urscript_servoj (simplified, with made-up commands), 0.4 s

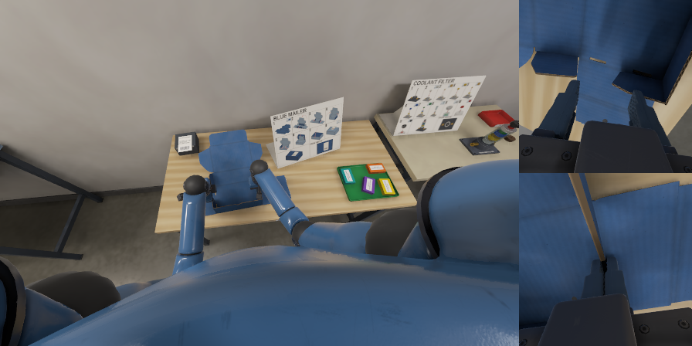R joints -19 9 83 0 -92 19, 469 -78 15, 0 0 -100, 1 -100 0, 6. L joints -10 -5 114 -3 -92 -79, 455 160 105, 29 0 -96, -96 -2 -29, 60. Torso joints 752. Base. Head -10 60. Camera 94 -12 861, 49 -9 -87, -18 -98 0
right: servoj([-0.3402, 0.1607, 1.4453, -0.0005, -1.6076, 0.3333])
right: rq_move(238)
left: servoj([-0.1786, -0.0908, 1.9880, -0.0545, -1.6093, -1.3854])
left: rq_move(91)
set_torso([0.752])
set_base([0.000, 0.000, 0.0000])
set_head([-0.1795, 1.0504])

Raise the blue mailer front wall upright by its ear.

right: servoj([-0.3407, 0.1638, 1.4321, -0.0016, -1.5998, 0.3341])
right: rq_move(255)
left: servoj([-0.1780, -0.0956, 1.9454, -0.0539, -1.5631, -1.3834])
set_base([0.000, 0.000, 0.0001])
set_head([-0.1776, 1.0503])
